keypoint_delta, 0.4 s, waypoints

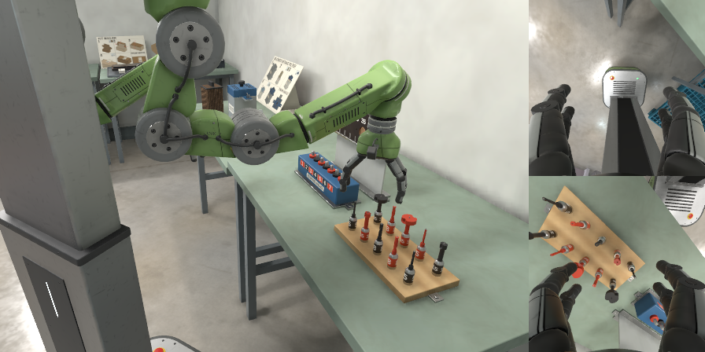R 258 420 780, 0 100 0, -91 0 42, 113, tips 18 -64 147, 18 64 147, -18 64 147, -18 -64 147. L -256 420 1022, 0 100 0, 86 0 -51, 126, tips 18 74 147, 18 -74 147, -18 -74 147, -18 74 147. Base. Camera 588, 0 44 90, 100 0 0

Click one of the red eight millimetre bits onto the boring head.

R515500504484500531516500473t500510500i500483500m500483500r500517500 L500500499 B500500500
